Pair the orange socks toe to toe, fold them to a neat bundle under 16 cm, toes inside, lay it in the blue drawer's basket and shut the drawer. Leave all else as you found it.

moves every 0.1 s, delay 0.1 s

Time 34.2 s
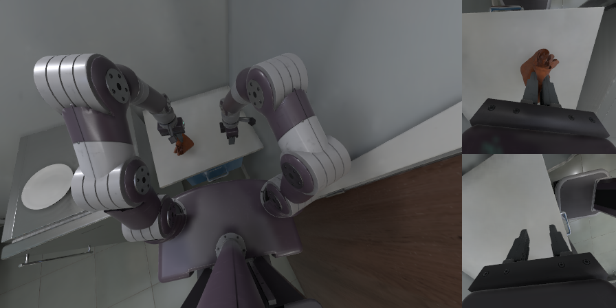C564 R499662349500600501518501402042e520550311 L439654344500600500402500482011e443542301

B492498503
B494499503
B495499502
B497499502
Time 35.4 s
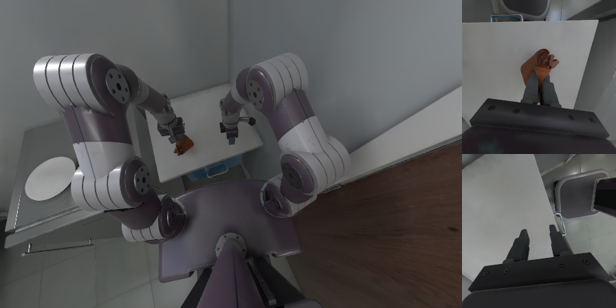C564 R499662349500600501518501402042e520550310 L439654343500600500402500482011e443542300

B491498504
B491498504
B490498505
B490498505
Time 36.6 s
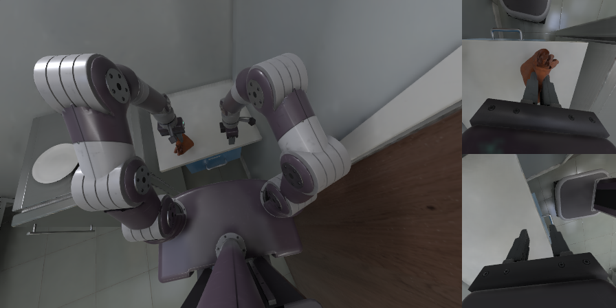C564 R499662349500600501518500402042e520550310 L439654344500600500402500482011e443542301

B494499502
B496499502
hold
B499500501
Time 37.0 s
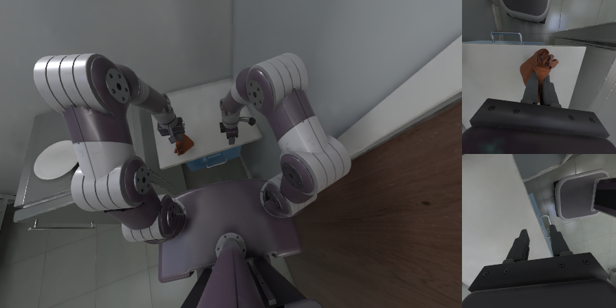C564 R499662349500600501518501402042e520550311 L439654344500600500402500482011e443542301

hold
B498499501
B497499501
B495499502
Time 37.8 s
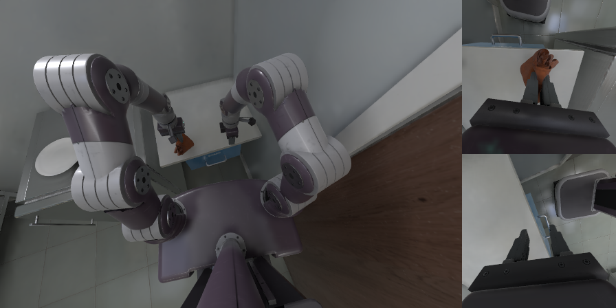C564 R499662349500600501518501402042e520550310 L439654343500600500402500482011e443542300

B490498504
B490498504
B490498505
B490498505
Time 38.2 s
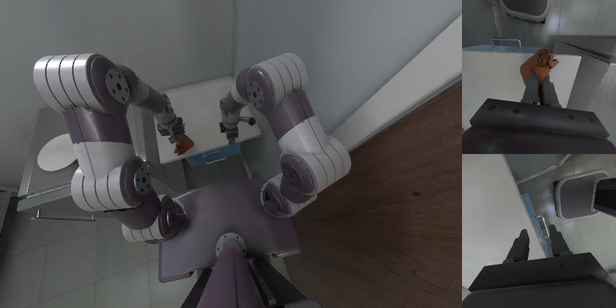C564 R499662349500600501518501402042e520550310 L439654343500600500402500482011e443542300

B489498505
B489498504
B490497504
B491498504
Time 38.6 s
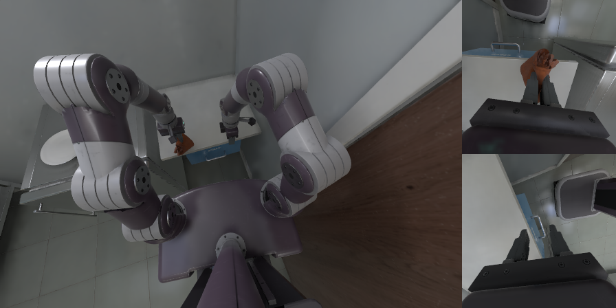C564 R499662349500600501518500402042e520550310 L439654343500600500402500482011e443542300

B492498504
B493499503
B494498503
B495499502
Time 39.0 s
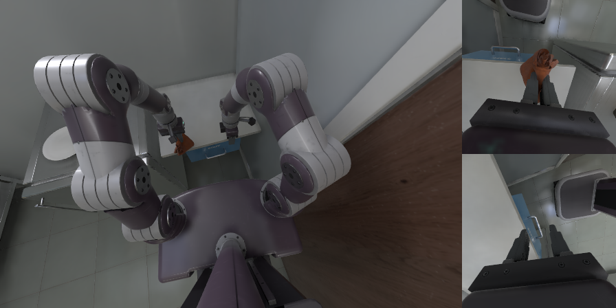C564 R499662349500600501518500402042e520550310 L439654344500600500402500482011e443542301

B496499502
hold
hold
B499500500
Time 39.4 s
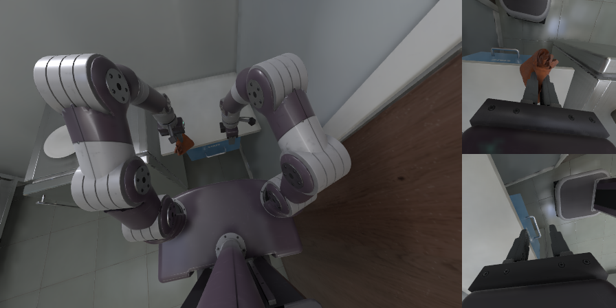C564 R499662349500600501518501402042e520550311 L439654344500600500402500482011e443542301

B498500501
B496499502
B495499502
B493498503
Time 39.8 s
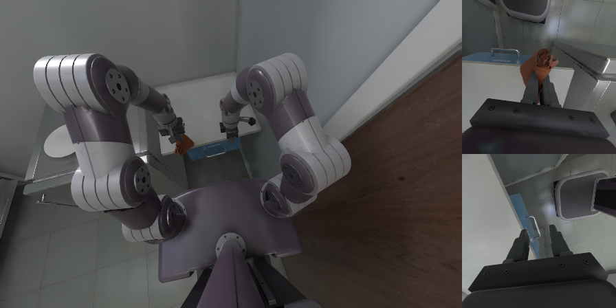C565 R499662349500600501518500402042e520550310 L439654343500600500402500482011e443542300

B493498503
B492498504
B491498504
B490498504
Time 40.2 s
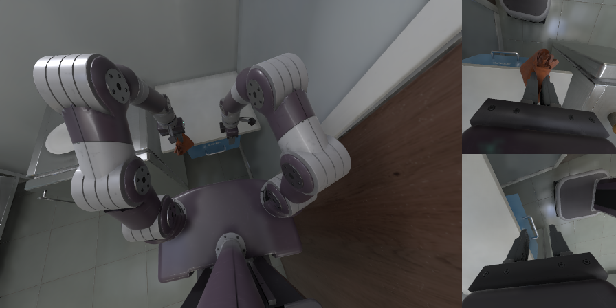C564 R499662349500600501518500402042e520550310 L439654343500600500402500482011e443542300

B489498504
B489498505
B489498505
B490498505
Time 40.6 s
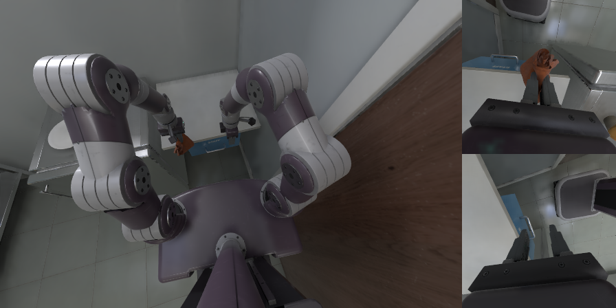C564 R499662349500600501518501402042e520550310 L439654343500600500402500482011e443542300

B490498504
B491498504
B491498504
B492498504
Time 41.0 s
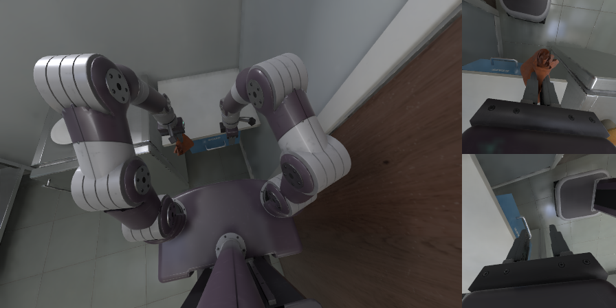C564 R499662349500600501518500402042e520550310 L439654344500600500402500482011e443542300

B493498503
B495499502
B496499502
hold
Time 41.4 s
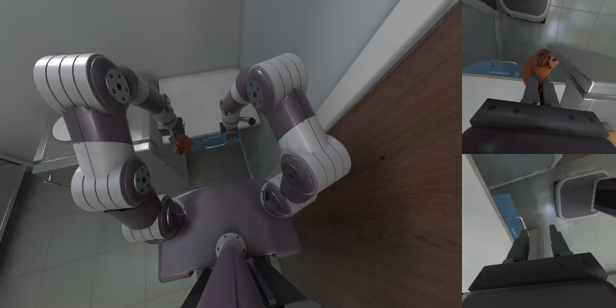C564 R499662349500600501518501402042e519550310 L439654344500600500402500482011e443542301

hold
B499500500
B498500501
B497499501
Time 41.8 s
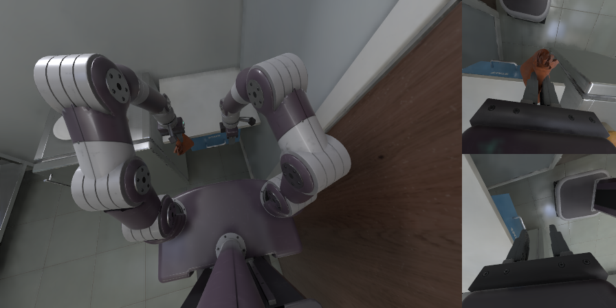C564 R499662349500600500518500402042e520550310 L439654344500600500402500482011e443542300

B495499502
B494499503
B493499503
B492498503
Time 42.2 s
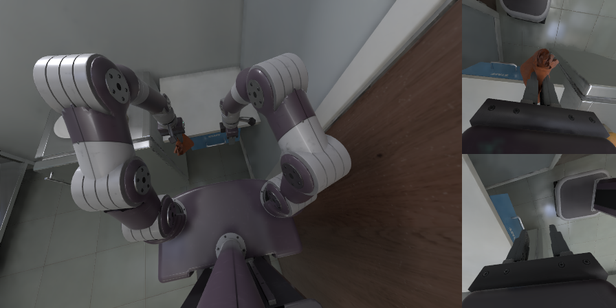C564 R499662349500600501518501402042e520550310 L439654343500600500402500482011e443542300

B491498504
B490498505
B490498505
B489497504
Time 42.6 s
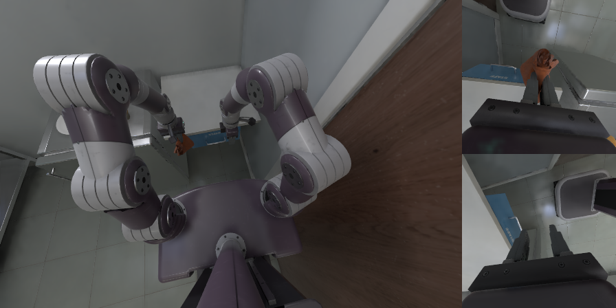C564 R499662349500600501518500402042e520550310 L439654343500600500402500482011e443542300

B489497504
B489498504
B490498505
B491498505
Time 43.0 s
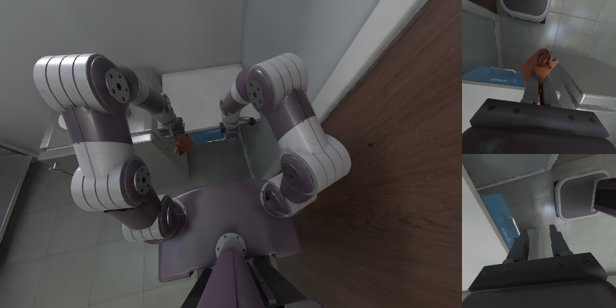C564 R499662349500600501518501402042e519550310 L439654343500600500402500482011e443542300

L500499499500499500500 B491498504
B492498503
B493498503
B494499503
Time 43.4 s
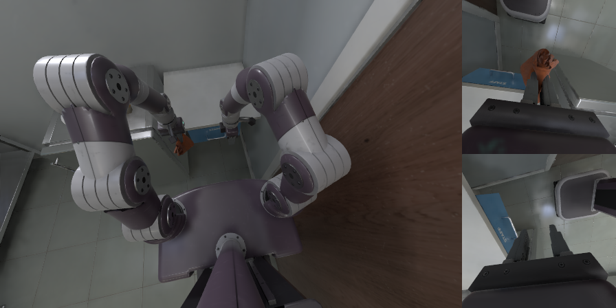C564 R499662349500600501518500402042e520550310 L439654343500600500402500482011e443542300

B495499502
B497499501
hold
B499500501
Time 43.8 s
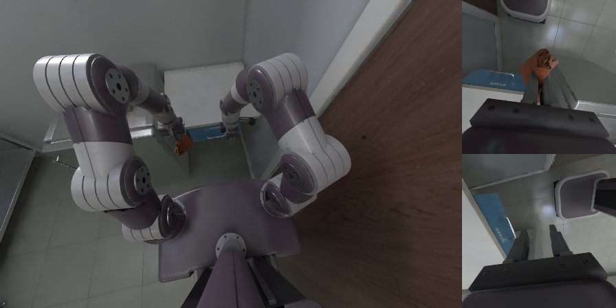C564 R499662349500600501518501402042e520550311 L439654344500600500402500482011e443542301

B498500501
L500499499 B496499502
B494499503
B492498504
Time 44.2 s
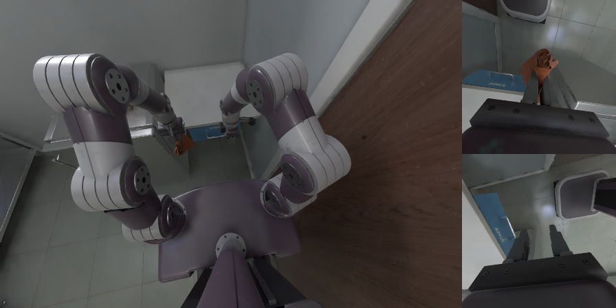C565 R499662349500600500518500402042e520550310 L439654343500600500402500482011e443542300

B490498504
B490498504
B490498504
B491498504
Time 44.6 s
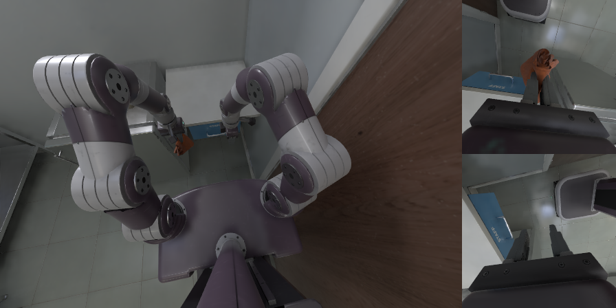C564 R499662349500600501518501402042e520550310 L439654343500600500402500482011e443542300

B492498503
B494499503
B496499502
hold
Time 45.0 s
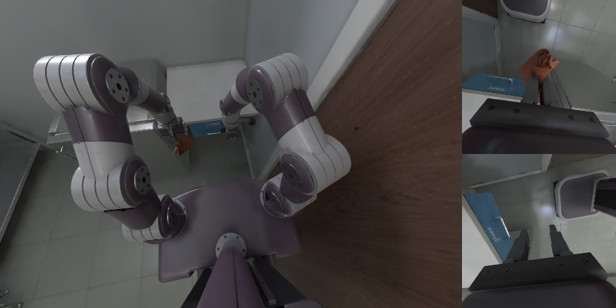C564 R499662349500600501518501402042e519550310 L439654344500600500402500482011e443542301

hold
hold
hold
hold
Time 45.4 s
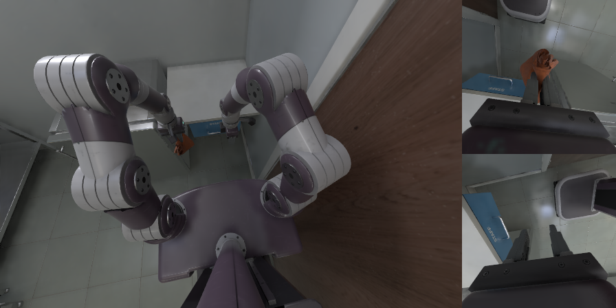C564 R499662349500600501518500402042e520550310 L439654344500600500402500482011e443542300

hold
hold
R494512511505500501488
R487526524510500502500
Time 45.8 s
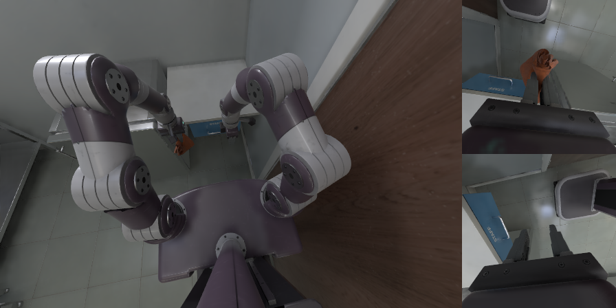C564 R499662349500600501518501402042e520550310 L439654344500600500402500482011e443542300

R482535532513501503500
R480538535515501503500
R480539536516500503500
R479539535516500504500
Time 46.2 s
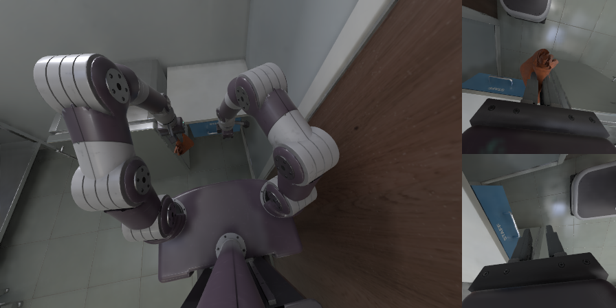C565 R492677363498598519517519403030e512565319 L439654343500600500402500482011e443542300

R479538535516500504500
R479538536516501504500
R481538536516501503500
R484538534514500503500
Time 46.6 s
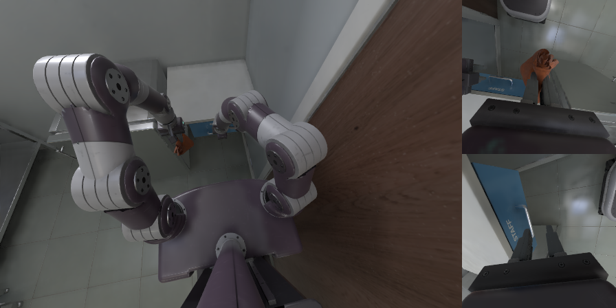C564 R485692377494593537515537409030e510582320 L439654343500600500402500482011e443542300

R488538529509500502500
R492537525
R495532520502500501500
R497526515502500501500
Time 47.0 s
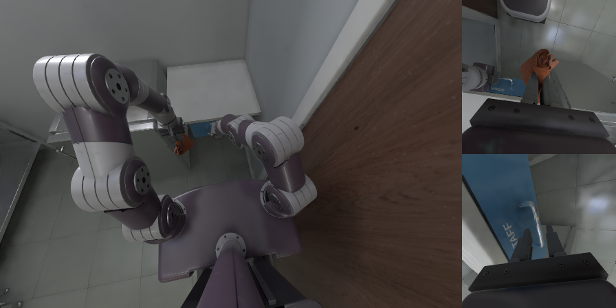C565 R480710390493587548514549414030e508609323 L439654343500600500402500482011e443542300

R498520512
R499516510
R500509506
hold
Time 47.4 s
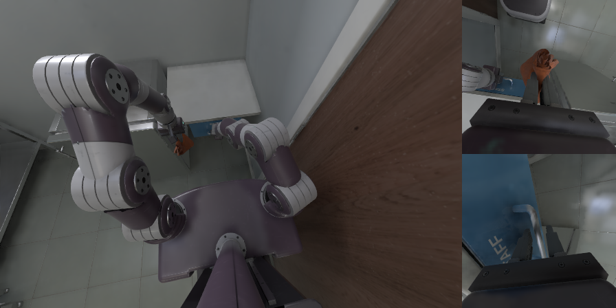C564 R479718395493587549513550414030e507616326 L439654343500600500402500482011e443542300

hold
hold
hold
R500499500
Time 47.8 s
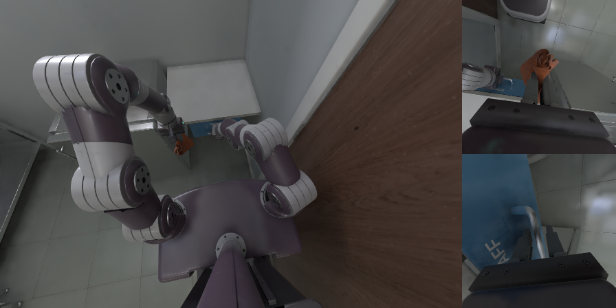C564 R479719395492587549513550414030e507617326 L439654343500600500402500482011e443542300

R500499500500500500470
hold
hold
hold
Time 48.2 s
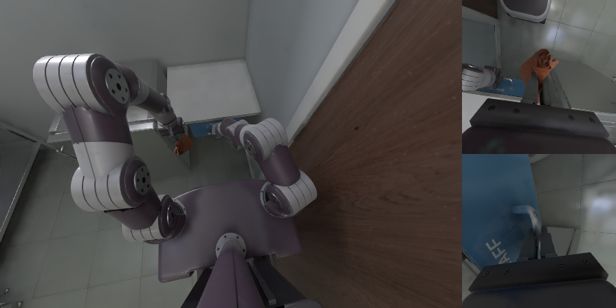C565 R479719395492587549515550415012e507617326 L439654343500600500402500482011e443542300

R501499493
R503499484
R505499472
R507500462e506494476 Le500500500
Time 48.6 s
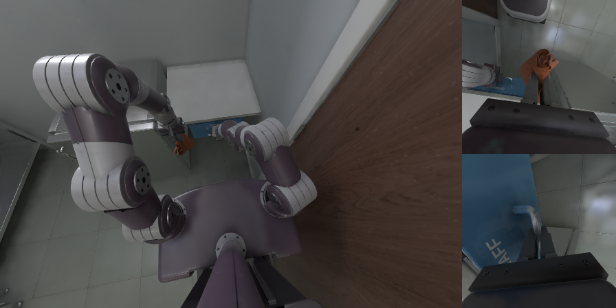C565 R480719390492586550515551415012e509617320 L439654343500600500402500482011e443542299

R508500456e506491475 Le500501500
R508500453e505490475 Le500501500
R509500453e501485480 Le500501500
R509501453498502500500e494479489 Le500501500
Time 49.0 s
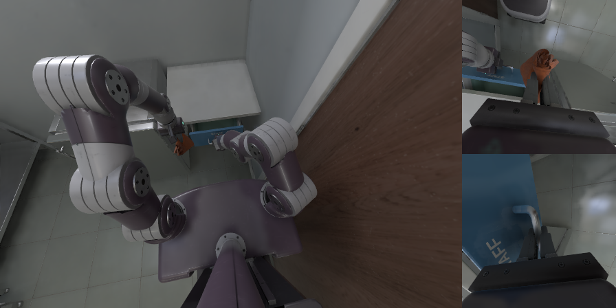C565 R482719372491586551515551415012e512613309 L439654343500600500402500482011e443543299

R510501453
R510501451
R511501449
R512501448
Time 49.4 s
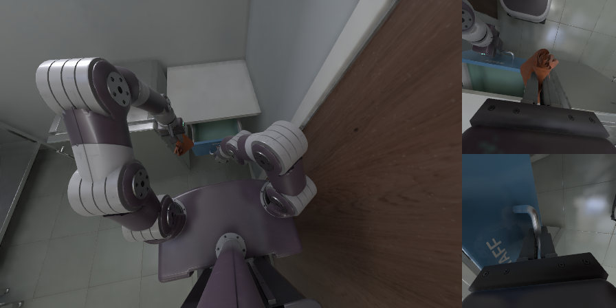C565 R484719356491586551515551415012e509606306 L439655343500600500402500482011e443543299

R511502451
R510502456
R509502467
R506502482
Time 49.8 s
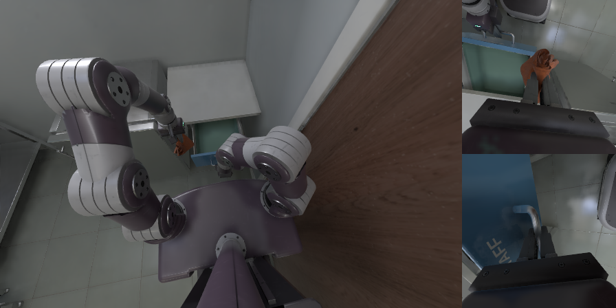C564 R487719338491586550515551415012e502601300 L439655343500600500402500482011e443543300

hold
hold
R504502497499502500500
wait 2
L514509508501500497500
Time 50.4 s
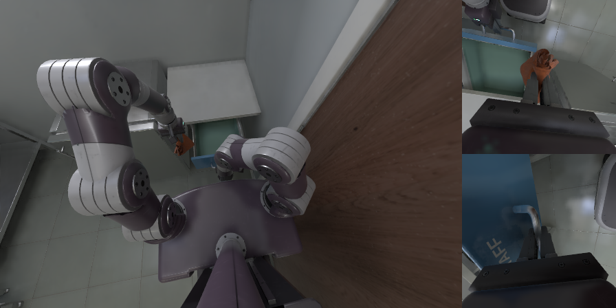C564 R487719337491586550515551415012e502601300 L439655344500600500402500482011e443543300

L528520517501500493500
L537527522502500490500
L540529523502500489500
L540529523503500489500
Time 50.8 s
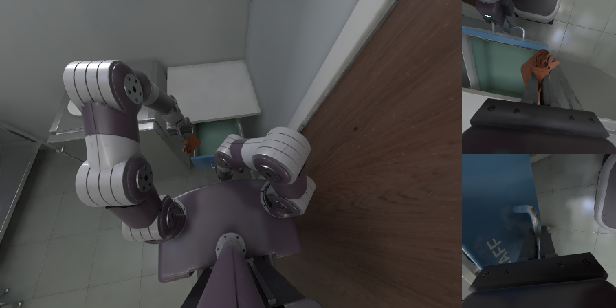C565 R488719336491586550515551415012e502600300 L450664351510600501402510482011e446552310

L540529523503500489500
L540529523503501489500
Re501503500 L540529524503501489500e511533526
L541529524503500488500
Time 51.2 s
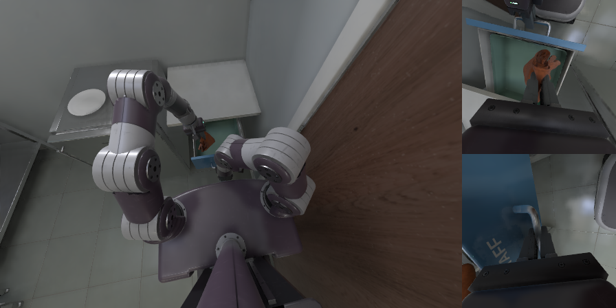C564 R487719336491586550515551415012e502600300 L466676361524597503404524484011e451565320

L540529524503500488500
L540528524503500488500
L540529524503500489500
L540529525503500489500
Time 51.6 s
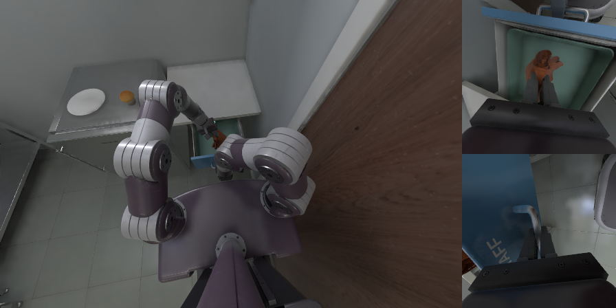C565 R487718336491586550515551415012e502600300 L480686369537593505409537484011e455576326

L538529524503500489500
L529530519503500490500
L516530514502500491500
L498527507
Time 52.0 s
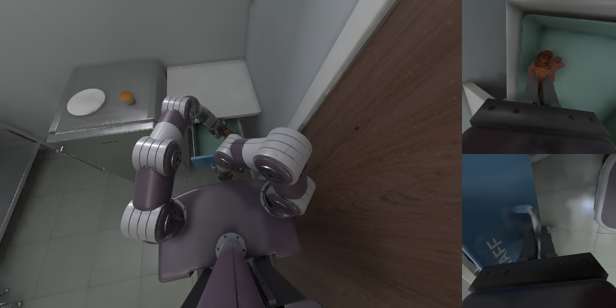C565 R487718336491586550515551415012e502600299 L496701380551586507415551486011e459600332

L483524500
L476521497501499499500
L476521495
L476521495
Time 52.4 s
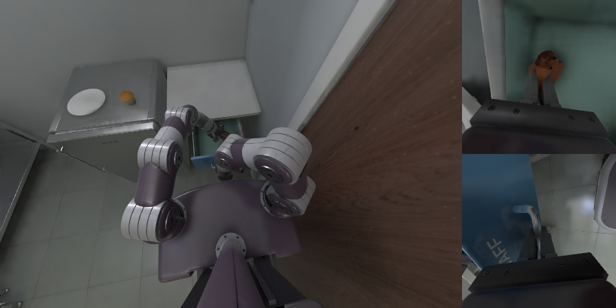C564 R487718336491586550515551415012e502600300 L489711380554584508417554486011e453609333

L476521495
L477520496
L479518496
L487511497
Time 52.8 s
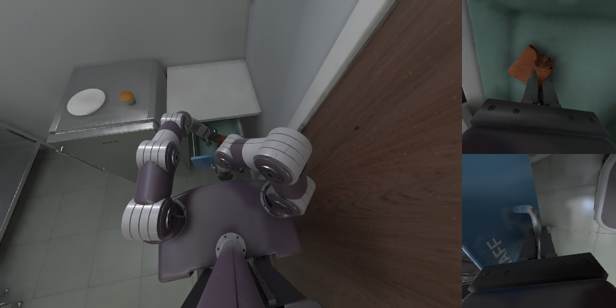C564 R487718336491586550515551415012e502600300 L480719379554584508417554486011e448615333

hold
hold
hold
hold
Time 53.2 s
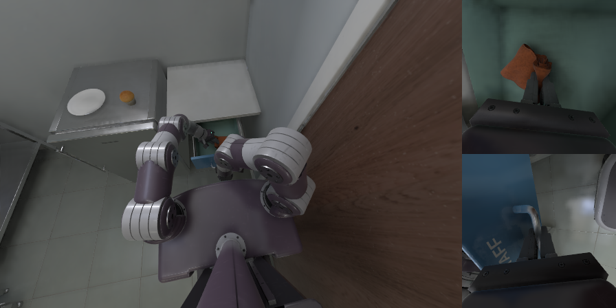C564 R487718336491586550515551415012e502600300 L476722379554584509417554486011e446617333

hold
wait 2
L499496499500501500533
L496493498
L494488498
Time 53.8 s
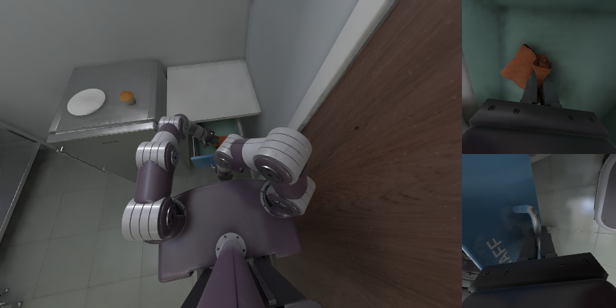C564 R487718336491586550515551415012e502600300 L476721378554584508417555487041e445616333

L491484499
L486476498
L481468496
L480463495500500500500
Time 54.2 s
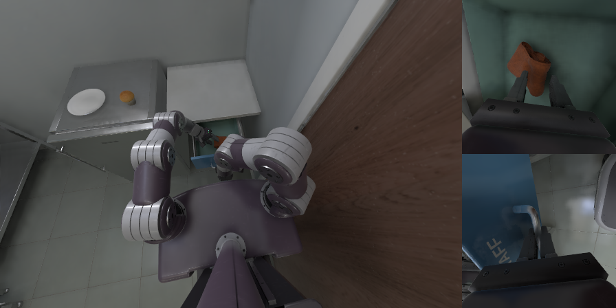C564 R487718337491586550515551415012e502600300 L472715378554584508417555487044e443610333

L481460494
L483454493
L485450490
L489453490
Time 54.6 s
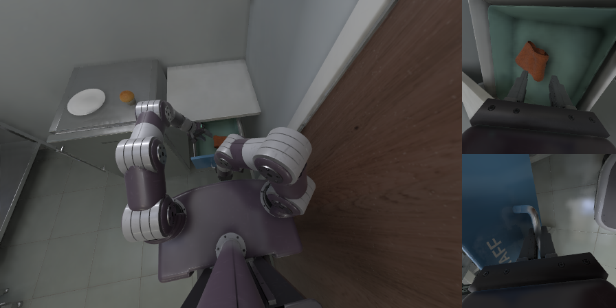C564 R487718337491586550515551415012e502600300 L464698376554584509417555487044e438594331

L492462491
L496477495
hold
hold
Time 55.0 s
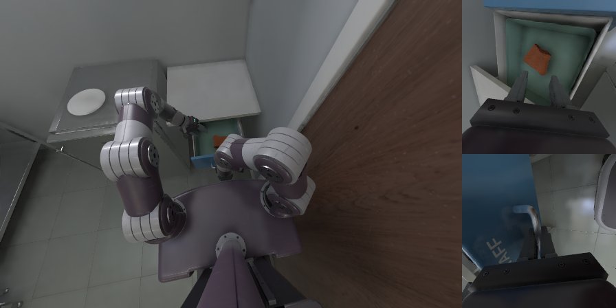C564 R487718337491586550515551415012e502600300 L460683372554584509417554487044e435580326

L501498499
hold
R503502501
R501502513e497501513
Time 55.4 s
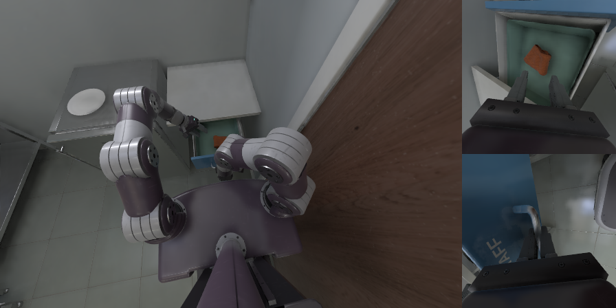C564 R487718337491586550515551415012e502600300 L460683372554584508417555487044e435579326

R498502528e494502525
R496501541e497503531
R494501547e502505528 Le500501500
R494501549 L501500501
